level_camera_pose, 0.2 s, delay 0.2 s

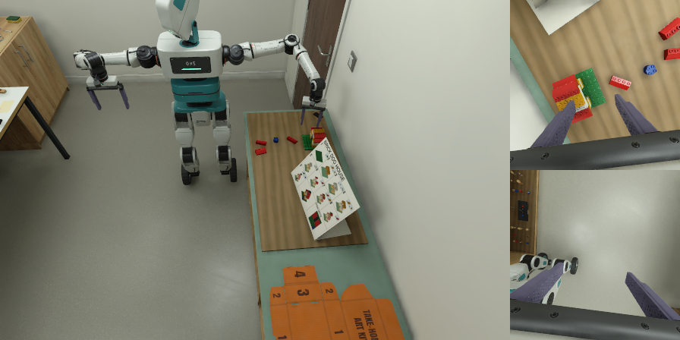R -692 1004 1193, 0 100 0, -100 0 -9, 128. L 355 1176 1289, 0 100 -5, -98 1 20, 81. Base. Camera 1336, 2 78 62, 100 -3 0
R327751548500600500400500491128 L589794572500600495402501520081 B500500500

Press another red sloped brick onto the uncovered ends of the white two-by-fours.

L572814573499600499417500556081
